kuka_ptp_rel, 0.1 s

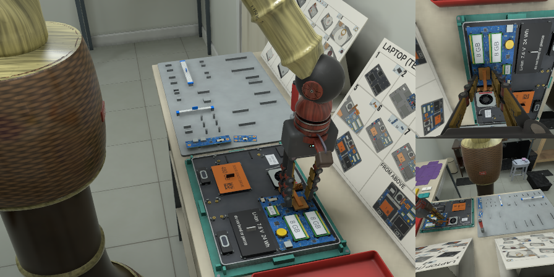R joints 29 47 35 61 8 42 -129, 618 -292 899, -4 12 -99, -100 -8 3, 36. Torso joints 411. Camera 383 -1005 1539, 6 82 -56, 99 -10 -5

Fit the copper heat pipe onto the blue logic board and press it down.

PTP_REL {A1 -0.27, A2 -0.34, A3 0.21, A4 0.29, A5 -1.03, A6 -0.82, A7 1.05}
GRIP(14.3)
